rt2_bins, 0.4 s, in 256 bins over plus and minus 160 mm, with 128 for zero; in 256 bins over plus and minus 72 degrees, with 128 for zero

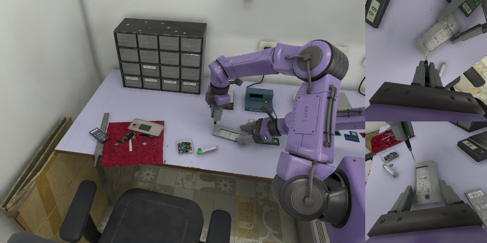R 487 330 20, 18 81 -56, 98 -22 0, 68. L 485 442 102, 0 0 -100, -87 -49 0, 13. Camera -282 448 756, 73 12 -67, 16 -99 0

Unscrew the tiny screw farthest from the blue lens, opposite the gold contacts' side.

0 128 128 128 128 128 128 94 127 128 128 127 127 38 255
